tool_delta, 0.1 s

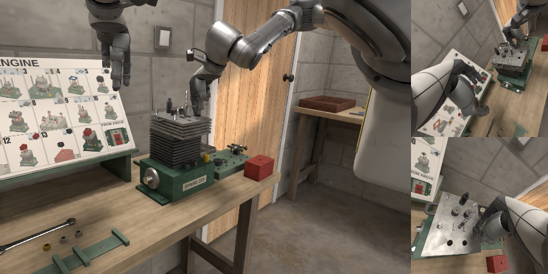R -15 168 814, -1 100 -2, -37 1 93, 0, tips 17 40 133, 18 60 133, 7 48 68, -11 46 60. L -186 69 609, 0 100 0, 20 0 -98, 66, tips 12 -10 134, 26 -92 135, 7 -92 135, -11 -44 71. Base. Camera 422, 2 29 96, 100 -6 0

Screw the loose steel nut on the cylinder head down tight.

R501499500498499551501t500508498i500496498m500500500r500500500 L500500500500500500501t500500500i500500500m500500500r500500500 B500500500
